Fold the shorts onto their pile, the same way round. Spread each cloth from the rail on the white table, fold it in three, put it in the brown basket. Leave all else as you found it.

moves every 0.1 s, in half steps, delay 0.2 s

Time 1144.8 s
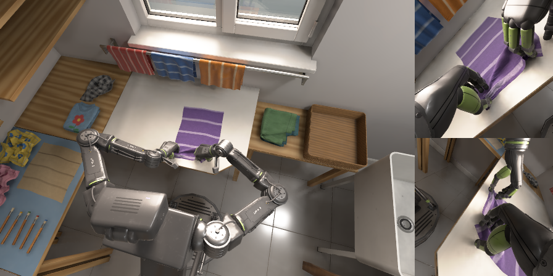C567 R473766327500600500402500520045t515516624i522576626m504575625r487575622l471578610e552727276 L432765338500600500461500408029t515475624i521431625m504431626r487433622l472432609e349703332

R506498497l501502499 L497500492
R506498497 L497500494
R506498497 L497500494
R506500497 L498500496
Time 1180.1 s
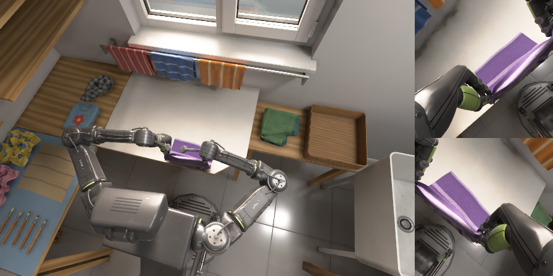C567 R477742321491593464503536593000t515533623i521546624m503544624r487547622l472549609e548711288 L428741333491593465460464416000t515464625i522451625m505452625r487453622l472451610e345689330

R506522526488500503500 L507522528488500503500
R507524528488500503500 L509524527488500503500
R507524528488500503500 L509522529488500503500
R508522525488500503500 L507522529488500503500
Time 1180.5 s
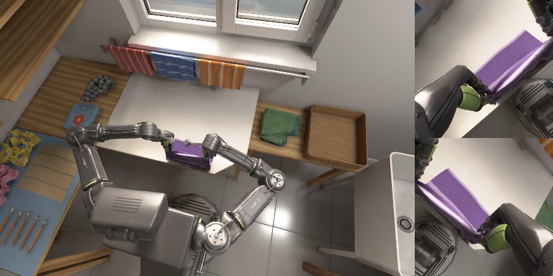C567 R478746326489590457502543590000t515533623i521546624m503544624r487547622l472549609e547713289 L429745339489590457461457419000t515464625i522451625m505452625r487453622l472451610e347691331

R506522526488500503500 L507522529488500503500
R506522526490500503500 L507522529490500503500
R507522528490500503500 L507522528490500501500
R507522528490500503500 L507522529490500501500e525506510
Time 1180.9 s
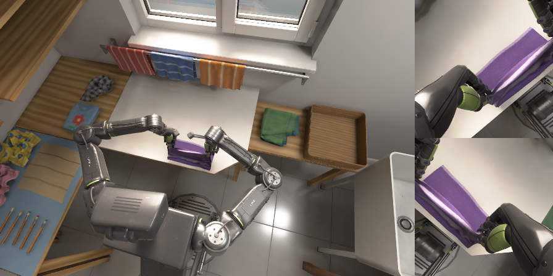C567 R480752333487584448501553585000t515533623i521546624m503544624r487547622l472549609e544716291 L431751346487584448462447424000t516464625i522451625m505452625r487453622l472451610e353695334

R506522526490500501500e485500513 L507522529490500503500e527508511
R508520523490500501500 L507520529492500503500e529514511
R506520526492500503500 L507520528490500503500
R506522524492500503500 L506520526490500503500
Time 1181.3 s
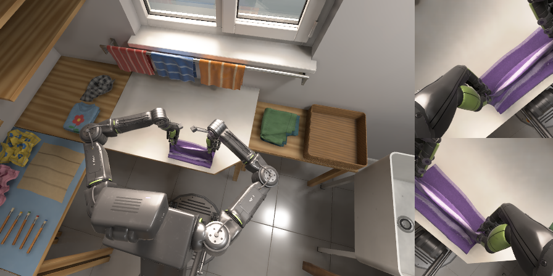C567 R481757339486579441500560580000t515533623i521546624m503544624r487547622l472549609e540716294 L432756353485580441463440429000t516464625i522451625m505452625r487453622l472451610e359698337

R506518520492500501500 L506518524492500503500
R505512516494500501500 L504512518
R503508510 L503508512498500500500
R500502504500500500500 L501504506498498500500
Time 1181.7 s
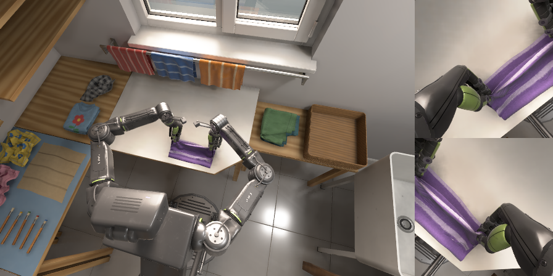C567 R483761343485575436499565576000t515533623i521546624m503544624r487547622l472549609e537718296 L434760358484575436464435433000t516464625i522451625m505452625r487453622l472451610e364700338

hold
hold
hold
hold
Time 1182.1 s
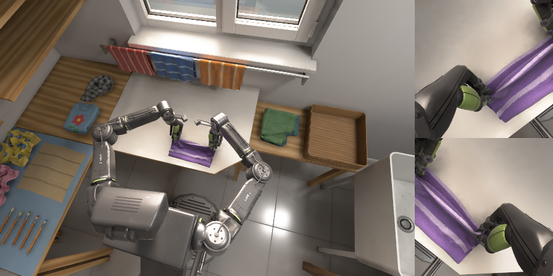C567 R483762345485574435498566575000t515533623i521546624m503544624r487547622l472549609e536718297 L434761360484574435465434434000t516464625i522451625m505452625r487453622l472451610e365701338

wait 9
Rt503520493m501496498r500501500 Lt502473489i497515493r500499500
Rt502513496i500497498m501503499r500507501l499506501 Lt501483493i498506497m499499499r499493501l499495500
Rt501500500i501513502m500516502r499514501l499515501 Lt500500498i499491500m499487500r499482502l498484501
Rt500491502i500516501m501525503r500520500l501517500 Lt500512500i500482500m499482500r500479501l499480500
Rt500488502i500521501m501520501r500516500l501515499 Lt500515501i499480501m500485500r501487499l500485500
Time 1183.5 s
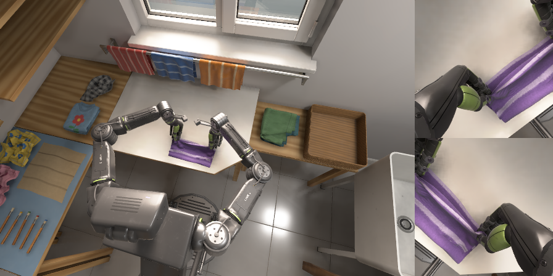C567 R483762345485574435498566575000t515536622i521550625m503550624r487553622l471555610e536718297 L434761360484574435465434433000t515462624i522448626m504448625r487446623l471445610e365701338

Rr501509499l501508499 Li499487500m500489500r501492498l501493499
Rt500496500i500508500r501504499l500506500 Lt500505500i499496499m500495500l501496499
Rt500499500i500501500 Lt500501500
Rr500501500
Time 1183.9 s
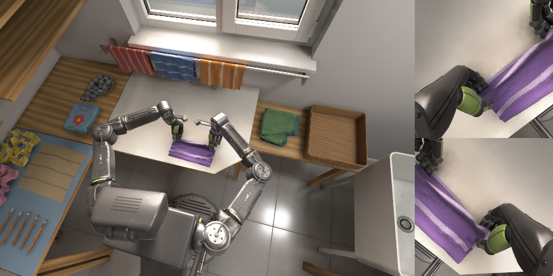C567 R483762345485574435498566575030t515524624i521570626m504569625r487569621l472570609e536718297 L434761360484574435465434433030t515476624i521430626m504431625r488431621l472430609e365701338

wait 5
R500498500
R502496504 L502494504
R503492512 L505492512
R506490522 L506492522
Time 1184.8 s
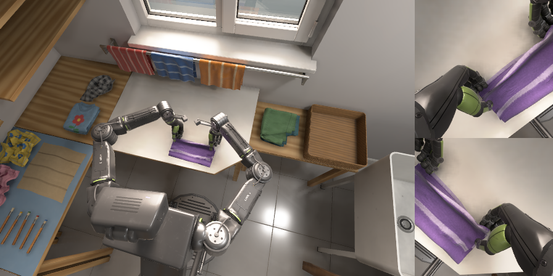C567 R483762346485574435498566575030t515524624i521569626m504569625r487570621l472572610e536718297 L434761360484574435465434433030t515476624i521430625m504431625r488430621l472428609e366701338

R506492526 L507492528500502500500
R506490524502498502500 L506488524502504498500
R505486516509492505500 L503484516505508493500
R503480508515486507500 L501480508509514487500
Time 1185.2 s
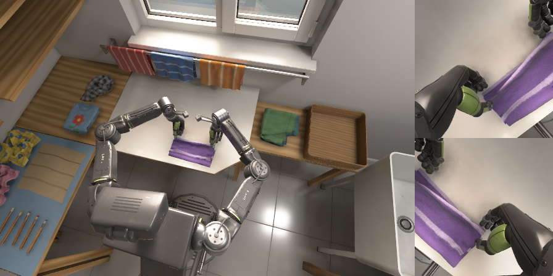C567 R484761350484574435498566575030t515524624i521569626m504570625r487570621l472572610e533716299 L436760365484574435464434434030t515476624i521430625m504431625r488430621l472428609e369701339

R502476504517484508500 L500478504510518483500
R500472502517482510500 L502474502510520483500
R500470500519482510500 L500470500510520483500
R502470498517484508500 L500470498511518485500
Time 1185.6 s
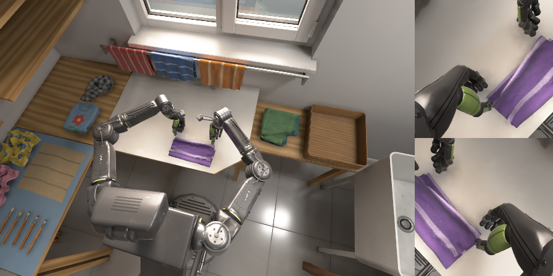C567 R485757353486580441486557581030t515524624i521569626m504570625r487570621l472572610e535715299 L436756368485580442450443435030t515476624i521430625m504431625r488430621l472428609e367700339

R502472498515486509500 L500472498509514487500e479490494
R500476498511488507500 L500476498507510489500
R500482498506492503500 L500482498505508491500
R500490498504496502500 L500490498
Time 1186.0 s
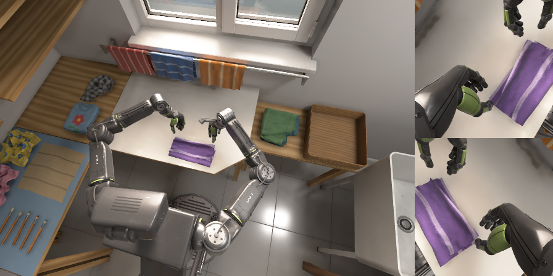C567 R485751353488586450471545585030t515524624i521569626m504570625r487570621l472572610e539715295 L436750368487586450436455438030t515476624i521430625m504431625r488430621l472428609e361698337

hold
hold
B498500500
B489502500
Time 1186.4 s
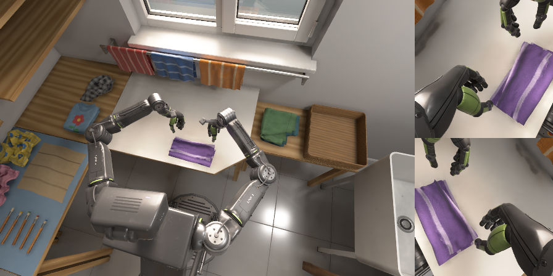C567 R485750354488587452469543585030t515524624i521569626m504570625r487570621l472572610e540715295 L436749368488587452434457439030t515476624i521430625m504431625r488430621l472428609e360698337

B476505500
B468507501
B470507501
B482504500
